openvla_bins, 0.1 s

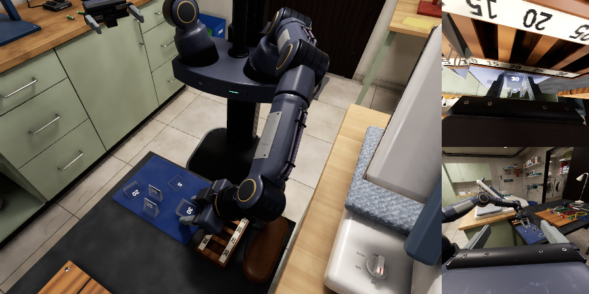R -275 -338 698, 59 64 -48, -80 44 -40, 110. L -72 153 621, -64 27 72, -39 69 -61, 49. Camera 584, -1 -67 -75

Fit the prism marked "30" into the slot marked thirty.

128 128 128 128 128 128 255 128 128 128 128 128 128 31
